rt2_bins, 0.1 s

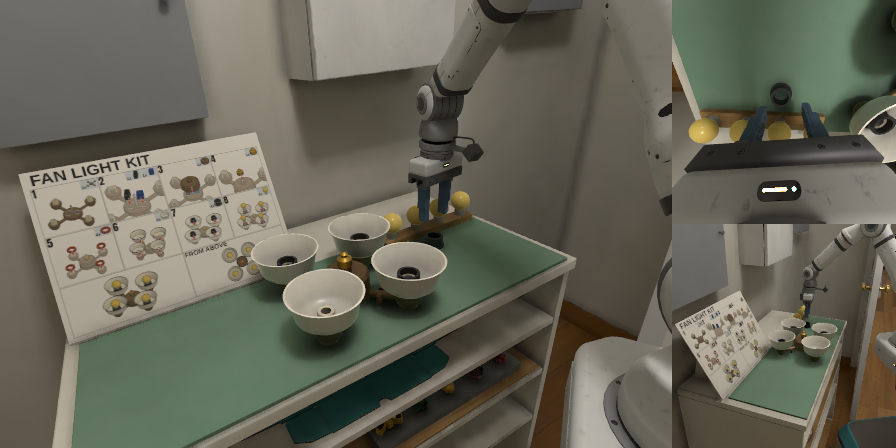R 444 -349 90, 1 1 -100, 36 93 1, 50. Base. Camera 216 378 429, 49 -76 -43, -85 -52 -7

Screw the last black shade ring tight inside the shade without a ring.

0 128 128 124 128 128 129 139 128 128 128
